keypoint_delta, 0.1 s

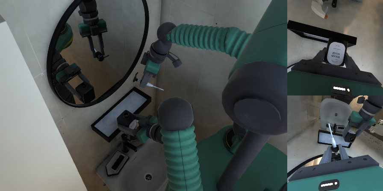R 4 778 712, -29 95 4, -22 -2 -98, 28. L -70 941 622, -71 42 56, -62 0 -79, 65. Base. Camera 2218, 0 77 63, 100 0 0

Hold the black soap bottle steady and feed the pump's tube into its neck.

R514511495432473447456474501 L501500500506499508494499492 B500500500
